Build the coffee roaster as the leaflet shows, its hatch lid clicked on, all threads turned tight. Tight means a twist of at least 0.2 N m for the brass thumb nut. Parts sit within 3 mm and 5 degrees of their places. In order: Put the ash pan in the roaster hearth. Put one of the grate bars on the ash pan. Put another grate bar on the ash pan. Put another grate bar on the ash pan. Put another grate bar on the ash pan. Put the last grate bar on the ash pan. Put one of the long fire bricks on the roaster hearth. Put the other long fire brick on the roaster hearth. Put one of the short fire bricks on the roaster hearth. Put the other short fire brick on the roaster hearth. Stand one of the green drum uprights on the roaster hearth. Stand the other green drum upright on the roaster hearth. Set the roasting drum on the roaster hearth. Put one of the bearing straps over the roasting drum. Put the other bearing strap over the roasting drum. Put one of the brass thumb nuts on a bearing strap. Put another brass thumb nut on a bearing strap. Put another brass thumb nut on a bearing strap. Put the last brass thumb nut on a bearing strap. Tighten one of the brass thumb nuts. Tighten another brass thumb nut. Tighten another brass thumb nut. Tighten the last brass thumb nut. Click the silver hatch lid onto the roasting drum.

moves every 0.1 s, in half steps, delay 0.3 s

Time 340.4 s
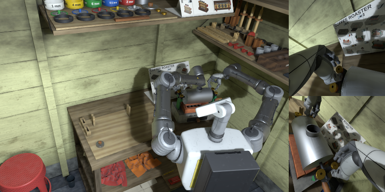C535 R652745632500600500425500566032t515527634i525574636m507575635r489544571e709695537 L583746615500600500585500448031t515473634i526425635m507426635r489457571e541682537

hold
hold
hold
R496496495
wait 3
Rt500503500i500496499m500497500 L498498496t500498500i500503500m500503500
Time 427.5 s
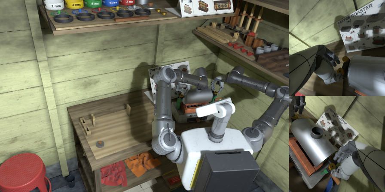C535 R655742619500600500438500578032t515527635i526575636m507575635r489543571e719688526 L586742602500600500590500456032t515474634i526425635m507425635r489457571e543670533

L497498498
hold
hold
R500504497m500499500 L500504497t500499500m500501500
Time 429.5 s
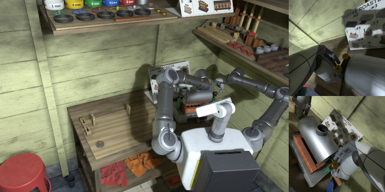C535 R655746619500600500435500576031t515527635i526575636m507574635r489543571e720690526 L586746602500600500592500462031t515473634i526425635m507426635r489457571e544673534

Rt501506500i500494500m500495500 Lt501496500i500505500m500505500
Rm500495500 Lm500505500
Rt501505500i500494500m500495500 Lt501496500i500505500m500505500
Rt500500499i500494500m500495500 Lt501496500i500505500m500505500
Ri500494500m500495500 Lt500501500i500505500m500501500
Rt501505499i500498499m500499499 Li500503500
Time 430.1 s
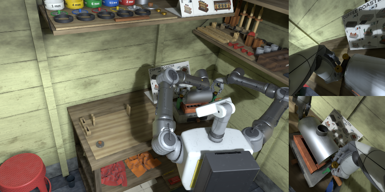C535 R655746618500600500435500576024t515530635i526570636m507570635r489543571e720690526 L586746602500600500592500462024t515470634i526429635m507430635r489457571e544673534

Rt501512498i499497499m500498499r500500499 Lt501494498i499502499m500503498r500500499
Rt502518496i499495498m500496498r500500497 Lt501487497i499503499m500505498r500500497
Rt502518495i499493497m500494497 Lt501490498i499502499
R497498498500506500500t502517495i499491497m499493497r500500497 L497498498500506500500t501491498i499504499r500500497
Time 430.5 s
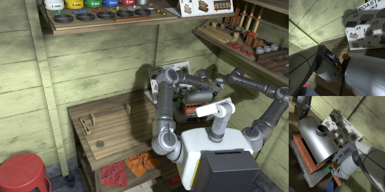C535 R654746619500600500435500576021t515530634i526566636m507566635r489543571e720690526 L586746602500600500592500462022t515471634i526433636m507432636r489457571e544673534

R497498498500538500500t501516496r500500497 L497498498500538500500t501491498m499506498r500500497
R497496498498574499500t501516496r500500497 L497498498500574500500t501491498r500500497
R497498498500500500500t501516496r500501497 L497498498500494500500t501491498r500500497
Rt501515495r500501497 Lt501490497m500505498r500499497
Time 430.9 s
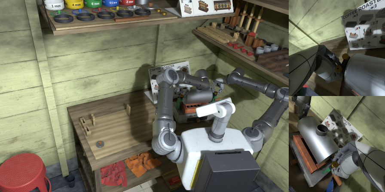C535 R655746619500600500439500579018t516533634i526567635m507566635r489544567e720689525 L586746602500600500590500457019t516468634i526433636m507432635r489457568e541672533

Rt502516495r500501497 Lt501490497r500499497
Rt501516496r500501497 Lt500490498r500499497
Rt501516496 Lt500491498r500499497
Rt501516496r500501498 Lt500491498
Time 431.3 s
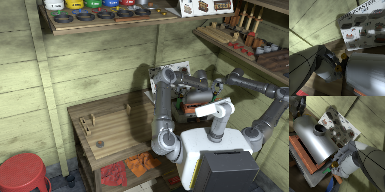C535 R655746619500600500441500581018t516532634i527567636m506566635r489544563e720689525 L587746602499600500588501453019t516468634i526433635m506432635r489456564e542673534

Rt501516496r500501499 Lt500490497r500499499
Rt501516495r500501499e500518507 Lt500490497r500498499
Rt501516495e503538509 Lt500491497
Rt501516495e505550511 Lt500491498
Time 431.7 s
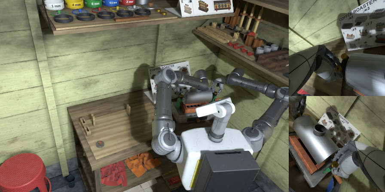C535 R655746618500600500441500581018t516532635i527567636m506566635r489545561e720689525 L586746602499600500588500453019t516468634i526433635m507432635r489455561e542673534

Rt501516496e504556512 Lt500491498
Rt501516496e501556513 Lt500491498
Rt501516496e498558513 Lt500491498e507500500
Rt501516495i498491497e494558515 Lt500491498
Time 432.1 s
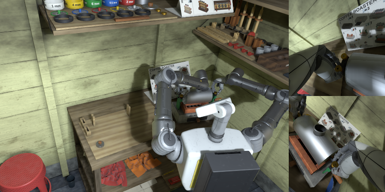C535 R655746618500600500441500581018t516533634i527567636m506566635r489546560e722698527 L586746602499600500588501453019t516468634i526433635m507432635r489453560e542673534

Rt501516495e491558516 Lt499491498
Rt501516495 Lt499491498
Rt501516495e495520507 Lt499490497i499504498
Rt501516495m500495498 Lt499490497
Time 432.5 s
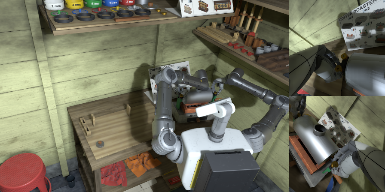C535 R655746618500600500441500581018t516533635i526567636m506566635r489546560e722710528 L586746602499600500588501453019t516468634i526433635m507432635r489453560e542672533

Rt501516495 Lt499490497
Rt501516495 Lt499491498
R498498499500502500500t501516496 Lt499491498
R500498500500506500500t501516496 L498498496501506498500t499491498
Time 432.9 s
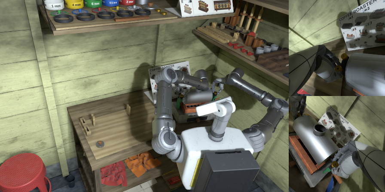C535 R655746618500600500441500581018t516533634i526567635m506566635r489546560e722712529 L586746602499600500588500453019t516468634i525433635m507432635r489453560e542672534

R500498503501516498500t501516496 L498498496501516498500t499491498
R499498502501546498500t501516495 L497498498500544500500t499491498
R497498498500576500500t501516495 L497498498500576500500t499489497i500505499
R497498498502590501500t501516495 L495498497501590498500t499488497m500506498e412494490
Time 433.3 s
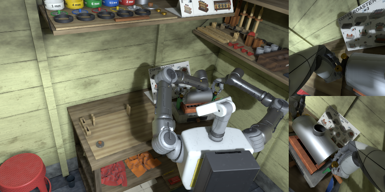C535 R655746619500600500444500583018t516532635i526567635m506566635r489546560e722712529 L586746602500600500587500450019t516468634i525433635m507432635r489453560e540671534

R496498499503592500500t501516495 L495498497501592498500t499486496i499506499m500507498
R496498499501594498500t501516495 L497498498500592500500t499486496
R497498500501594498500t501516495 L498500499500594500500t499487496e416518488
R498498499501594498500t501516495 L498500499500594497500t499487496i499506498
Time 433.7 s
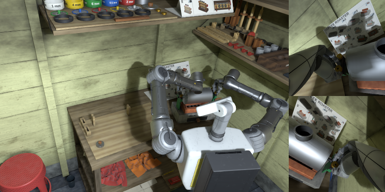C535 R655746619499600500496500600018t516532634i526567635m506566635r489546560e718713532 L586746602500600500548500412019t516468634i526433635m507432635r489453560e523669531

R497498498500586497500t501516496e432482545 L498498496500586497500t499486496
R497498498500554497500t501516496 L497498498501554498500t499487496
Rt501516495e479488512 Lt499487496
R502498497500504500500t500516495 Lt498489497i499504499m500505498
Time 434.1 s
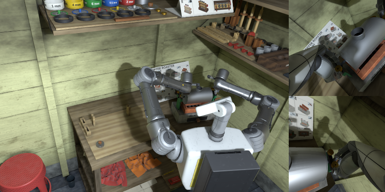C535 R655746619499600501561500579018t516532634i526567635m506566635r489546560e705712542 L586746602499600500481500402019t516468634i526434635m507432636r489453560e507673529

Rt500516495 Lt498490497
R498498499t500514497i498492498m500496499 Lt498492498i500503499m500504498
R497498498500496500500t500506499i499497499m500498499 L497498498500498500500t499497499i500501499m500502499
R497498498500490500500t500499500i500501500m500501500 L497498498500490500500t500500499i500500499m499500500
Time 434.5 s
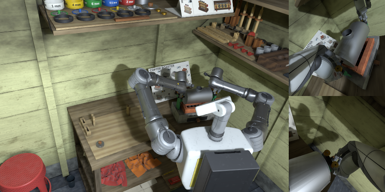C535 R655746619500600500573500569018t516532634i526567635m506566635r489546560e704711543 L586746602500600501466500406019t516468634i526433635m507432636r489453560e505673528

R498500499500460500500 L498500496498458499500t500501500i500499500m500499500
R500500500500424500500i500501500m500501500 L500500497498418499500e561486514
R502498497500404500500t500500499i500501500m500501500e565496453 L502498497500396500500i500499500m500499500
R503496495500398500500t500500499i500503500m500502500 L502496497502392501500t500502500i500498500m500497500
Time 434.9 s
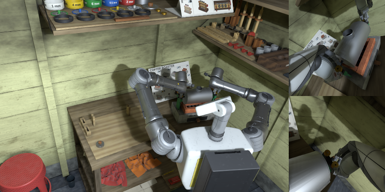C535 R655746619500600500567500574021t515531635i526568636m506567635r489546560e707711541 L586746602500600500473500404021t515470634i526433635m506432636r489453560e507673529

R501496496502396501500t500497500i500504500m500504500 L500498497500392503500i499497500m500497500e613496520
R498496499500398503500m500503500 L497500498499392502500t500502500
R498498499500398503500 L498498499499390502500i500498500m500498500r500502504
R498496499500402503500t500501500i500501500m500501500r500498505 L498500496499394502500t500499500r500503507e615534514
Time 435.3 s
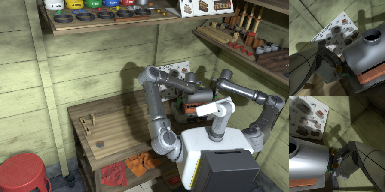C535 R655746619501600499502501600024t515529634i526570635m506569635r489546560e719709531 L586746602502600500547500412025t515471634i526430635m507430635r489453560e527670532

R498494499503432502500t500501500 L499500494499428502500t500499500r500503507
Rr500500507 L499496494499470502500i500499500
Rm500501500r500499506 Lr500500503
R495496497500500500500 Lr500500503
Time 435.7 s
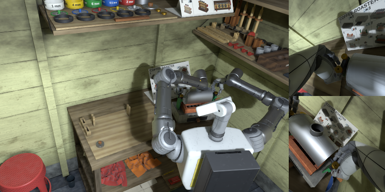C535 R655746619501600500436500577029t515527634i526572635m506572635r489545562e721709529 L586746602501600501595499469028t515472634i526428635m507427635r489455565e546674534

Lr500500503
hold
R500498497t500501500
L498500499
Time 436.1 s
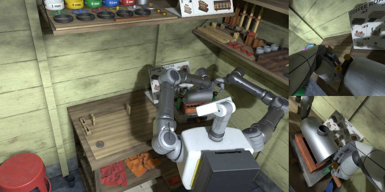C535 R655746619500600501431500573029t515527634i526573635m506573635r489544569e721709529 L586746602501600500597499476028t515471634i526427635m507427636r489456569e548674534

R500498497
R500498497 Lr500500501
hold
hold
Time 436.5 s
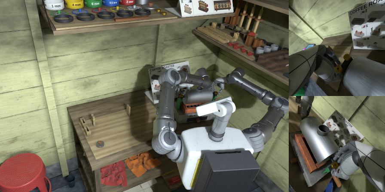C535 R655746619500600501431500573029t515528634i526573635m506573635r489544570e721709529 L586746602501600500597499475028t515471634i526427635m507427636r489456571e548674535

R496498495
R495498494
hold
hold
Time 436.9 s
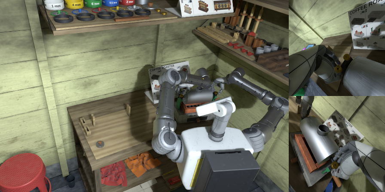C535 R655746619500600501431500573029t515528634i526573635m506573635r489544570e722709529 L586746602501600500597499475028t515471634i526427635m507427636r489456572e548674535

hold
Rt501505500i500496500m501497500r500500502 Lt500497500i500503500m500504500
Rt501506500i500495500m501495500 Lt501496500i500504500m500505500
Rt500501500i499495500m500495500 Li500504500m500505500
Ri499494500m500495500 Lt501496500i500504500m500506500
Ri500495500m500495500 Lt500501500i500504500m500501499
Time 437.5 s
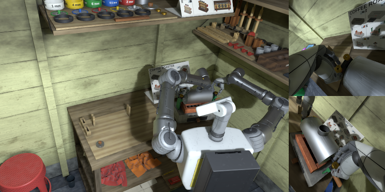C535 R655746619500600501431500573026t515529635i526571636m507572635r489544570e722709529 L586746602501600500597499475025t515470634i526428635m507429636r489456572e548674535

Ri500494500m500495500 Li500504500
Rt501506499i500498499m500499499 Li500505500m500499499
Rt501512497i499497498m500498498r500500498 Lt501494499i500501500m500504499r500500499
Rt502518495i499495497m499496497r500500497 Lt501488498i499502499m500506499r500500497
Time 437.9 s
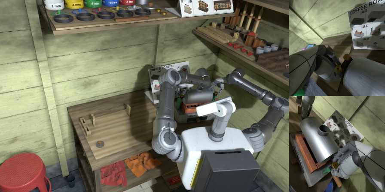C535 R655746619500600501431500573022t515528635i526565636m507566636r489544571e722709529 L586746602501600500597499475021t515470634i526433635m507432636r489456572e548674535

R498496496t502518496i499493498m499494498r500500497 Lt501490498
R497496498500524500500t501516496r500500497 L497498498502524501500t501490498i499504498m500506498r500500497
R497496498498564499500t501515496r500500497 L497498498502566501500t501491497i499505498r500500497
R495496497500592500500t501515496i498492497m500494497r500500497 L495498497500594500500t501490497m500507497r500500497
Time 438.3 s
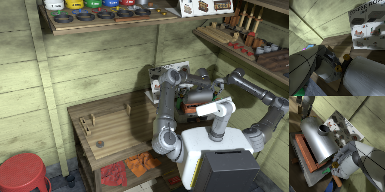C535 R655746619500600501431500573019t515531634i526566635m506566635r489544569e722709529 L586746602501600500597499475019t516468634i526433636m507432636r489456569e548674535

R493498495500602500500t501515496r500501497 L495498497500604500500t501488497r500500497e402484490
R495498497500604500500t501515496r500501497 L497498498501606498500t501486496i499505498m499508497r500499497
R497496498501604498500t501515496r500501497 L498498496500606497500t501486496r500499497e397506487
R497496498501604498500t501515496r500501497 L498498496500606497500t501486496r500499497
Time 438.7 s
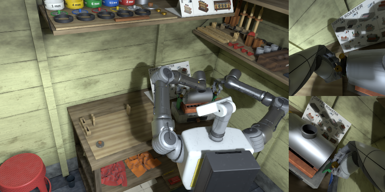C535 R655746619500600499485501599019t515531634i526566635m506566635r489544565e721709530 L586746602499600500565500424019t515468634i525434635m507433635r489456566e531670533

R497496498501606498500t501515496e420500559 L497498498501606498500t501486496m500508497r500499497e410526486
R497496498500582497500t501515496r500501498e432486545 L497496498502582497500t501486497
R498496496500538497500t501515496m500494498r500501499 L497496498502540497500t501486496r500499498
R501496496500510497500t501515496r500501499 Lt501486496r500499499
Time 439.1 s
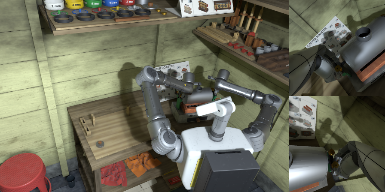C535 R655746619499600500551500586019t515531634i526566635m506566635r489545562e712710537 L586746602499600499501499400018t516468634i525434635m506433635r489455562e515671530

Rt501515496 Lt501486496
Rt501515496 Lt500486496
R495496497t501515496 Lt500486496
Rt501515496 Lt500486496
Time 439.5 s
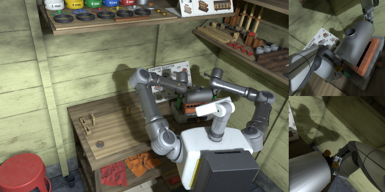C535 R655746619500600501573499569019t515531634i526566635m507566635r489546560e704708542 L586746602500600501474501403018t516468634i525434635m506433635r489454560e506673528

R492494497t501515496 Lt500486496i499505499
Rt501515496 L498496496t500486496
Rt501514496 Lt500486496
Rt501514496 L498496496500500500500t500486496
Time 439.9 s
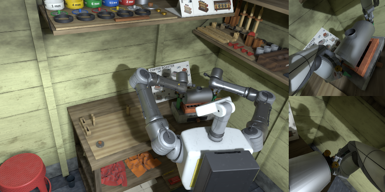C535 R654746619501600500572499569019t515531634i526566635m507566635r489547560e704708543 L586746602500600501474501403018t516468634i525434635m506433635r489454560e506673528

Rt500514496 Lt500486496
Rt500513497 Lt500488497
R495494497500498500500t500506499i499496499m500497499 L497496498500498500500t500494499i500502500m500504499
R495496497500492500500t500499500i500501500m500501500 L497496498500492500500t500501500i500499500m500499500
R496496495499462502500 L498498496500464500500
R498496496499426502500t500499500m500501500 L498498496500426500500i500499500e562486516
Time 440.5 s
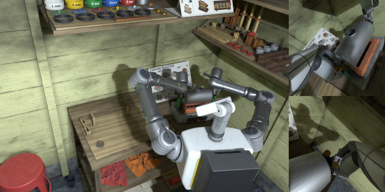C535 R654746619501600500572499569019t515531635i526566635m507566635r489547560e704708543 L586746602500600500475500403019t515468634i525434635m506433636r489454560e506673528

R500496497500406500500t500499500i500500499 L500498497500404500500t500500499i500499500m500499500
R501498496502398501500t500498500i500501500m500501500 L501498498500396500500t500502500i500499500m500498500e603488520
R498500496500398503500t499496500i500504500m500503499 L498498499499396502500t500503500i499497500m500497500
R498498499499398502500t500498500m500504499 L497498498499398502500
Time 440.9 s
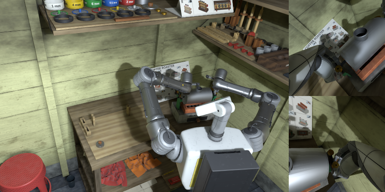C535 R654746619501600500533500594022t515530635i526567635m507569636r489547560e713707536 L586746602501600500522500402022t515470634i526432636m506431636r489454560e516670530

R498498499499398502500m500502500 L497500498499398502500t500501500i500497500m500497500r500502504e612520515
R500496497500400503500i500502500m500501500r500499502 L498500496499398502500r500503507
R500496497502430504500t500501500r500498505 L501498496500426503500t500499500r500503507
R498496499502470504500r500497507 Lr500501505
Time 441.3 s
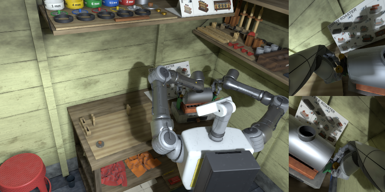C535 R654746618501600499466501594029t515527635i526571635m507572635r489547560e720707530 L586746602502600500578499437027t515472634i525429636m506428636r489454560e532670533

Rm500501500r500498507 L496498495499494502500r500500503
Lr500500503
Ri500501500
Lr500500502
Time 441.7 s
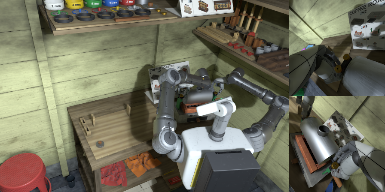C535 R654746619500600501431499573029t515527635i526572635m507572635r489543567e721707529 L586746602500600500597500475028t515472634i525428635m506427636r489457568e547674535

hold
R501500498 L498500499i500499500
R502500497 L498500499
hold
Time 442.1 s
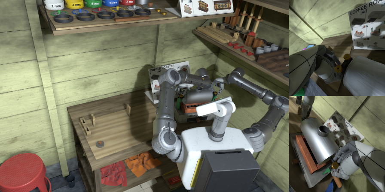C535 R654746619499600500431499573029t515527635i526573635m507573635r489543569e722707529 L586746602500600500597500475028t515472634i525428635m506427636r489457571e548674535

R500498497
Rr500500501
Rt500502500r500500502 Lm500501500
Rt501505500i500496500m500497500 Lt501496500i500504500m500505500
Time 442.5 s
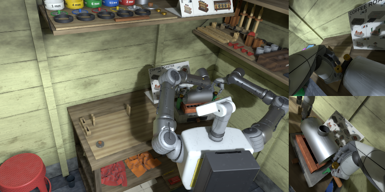C535 R655746619499600500431499573029t515528635i526573635m507573635r489543569e722707528 L586746602500600500597500475029t515472634i525427635m506427636r489457571e548674535

Rt501506500i500495500m500495500 Lt501495500i500505500m500506500
Rt500501500i500495500 Li500505500m500506500
Ri500495500m500495500 Lt500501500i500505500m500503500
Ri500495500m500495500 Li500505500m500501499
Ri500495500m500495500 Li500506500
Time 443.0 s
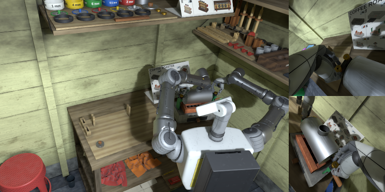C535 R655746618499600500431499573022t515530635i526569635m507569635r489543571e722707528 L586746602500600500597500475022t515469634i526431636m506431636r489457571e548674535

Rt501504499i500499500m500500499 Lt501494499i500501499m500503499
Rt501511498i499498499m500499499r500500499 Lt501488497i499502498m500506498r500500498
Rt502516496i499496498m500496498r500500497 Lt501489498m500505499r500500497
Rt502517495i498493497m500493497 Lt501492498i499503499
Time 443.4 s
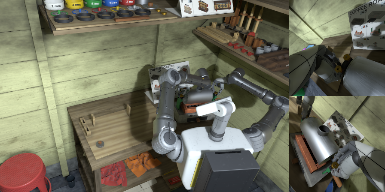C535 R655746619499600500431499573021t515528635i526565636m507566636r489543571e722707528 L586746602500600500597500475021t515471634i526435636m506432635r489457571e548674535

R498498499498528499500t501516495r500500497 L498498496500526500500t501492498i499504499m500506498r500500497
R498498499498570499500t501515496i498492498m500492497r500500497 L497498498500570500500t501490498i499505499r500500497
R495496497501594498500t501516496i499492498m499493498r500500497 L495498497501596498500t501489497m500507497r500500497
R493496495501602498500t501516496r500501497e478498521 L495498497501604498500t501487497i499506498r500499497e402482487
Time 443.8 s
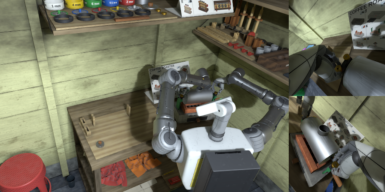C535 R655746619500600500438500578019t515531634i525566635m507566635r489543568e722707528 L587746602500600500595500468019t515469634i525433635m507433636r489457568e546674534

R495498497501604498500t501516496r500501497e459498537 L497498498501606498500t501486496m500508497r500499497
R498498499501604498500t501515496r500501497 L500498497501606498500t501486496i499506498r500499497
R498498499500604500500t501515496m500492497r500501497 L498498496501606498500t501486496r500499497e400520486
R497498498500604500500t501515496 L498498496501606498500t501486496
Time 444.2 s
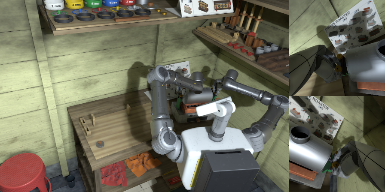C535 R655746618500600499497501600019t515531634i526566636m506567635r489544565e720706530 L586746602500600500556500417019t515469634i525434635m507433635r489456564e531670533

R497496498500578497500t501516496r500501498 L498496496501580498500t501486496r500499498
R497498498498536496500t501516496m500493497r500501499 L497496498501536498500t501486496r500498499
Rt501516496r500501499 Lt501486496
Rt501514496i499494498m500494497 Lt501486496
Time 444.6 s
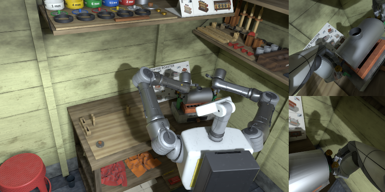C535 R655746619499600501570500571019t515531635i526565635m506566635r489545561e705707542 L586746602499600500478500403019t515468634i525434635m507433636r489455561e507673529

Rt500512497i499496499m500495498 Lt501486496
Rt500512497 Lt501486496m499509496
R495496497t500512497 Lt501486496
R493496495t500512497i499495498 L496496495t501486496
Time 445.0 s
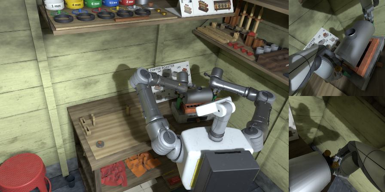C535 R655746619500600500573500569019t515531635i526565635m507566635r489546560e704707543 L586746602500600500475500403019t515468634i525434635m507433636r489453560e506673528

Rt500512497 Lt501486496
Rt500511497 Lt501486496
Rt500513496i499494498m500493497 Lt501486496
Rt500512497m500494498 Lt500486496
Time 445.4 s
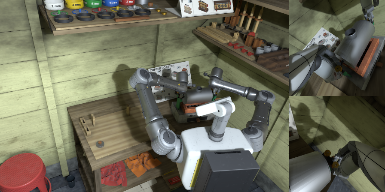C535 R654746619500600500572500569019t515531635i526565635m507567635r489546560e704707543 L586746602500600500475500403018t515468634i525434635m506433635r489453560e506673528

Rt500510498i499495499m500495498 Lt500490497i500504499m500507497
R497496498502496501500t500503500i500499500m500498500 L498496496500498500500t500496499i500501499m500502499
R497496498502486501500t500499500i500501500m499500500 L498496496500488500500t500501500i500499500m500499500
R498498496500452500500m500501500 L498496496498452499500e539490510
R498498496500418500500t500499500i500501500 L500498497498416499500t500501500i500499500
R501498496500402500500t500499500i500501500m500501500e563496451 L501498498500400500500t500501500i500499500m500500499e592484518
R502498497500398500500t500497500i500503500m500503500 L500498497500396503500t500503500i499497500m500497500
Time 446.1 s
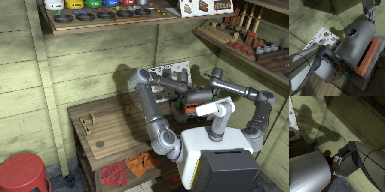C535 R654746619500600500566500575021t515530635i526567636m507568636r489546560e707707540 L586746602500600500483500401021t515469634i526433635m506431636r489453560e509672529

R500496497499398502500i500504499m500504499 L497496498500396503500
R498496499500398503500i500504500r500499502 L497498498500396503500m500497500e611514519
R498496499500398503500t500500499i500503500r500499505 L497500498499396502500t500499500i500499500r500501502
R500496497500406503500r500497507 L498500496499404502500t500499500i501499500r500502505
